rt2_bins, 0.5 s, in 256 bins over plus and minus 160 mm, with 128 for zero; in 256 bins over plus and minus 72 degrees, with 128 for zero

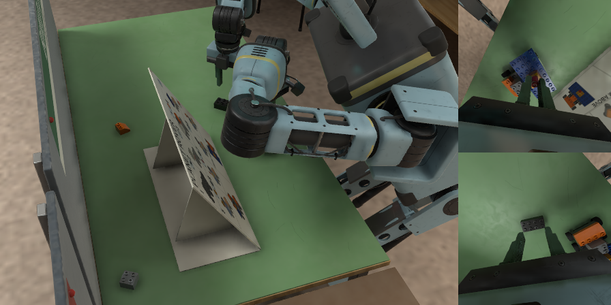R 417 -221 90, -1 0 -100, -88 47 0, 41. L 327 -27 111, -1 0 -100, 78 63 -1, 14. Base. Camera 496 1019 981, -5 -73 -69, -100 6 1

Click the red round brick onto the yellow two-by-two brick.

0 128 128 128 128 128 128 159 129 129 123 128 128 128 255 128 128 128
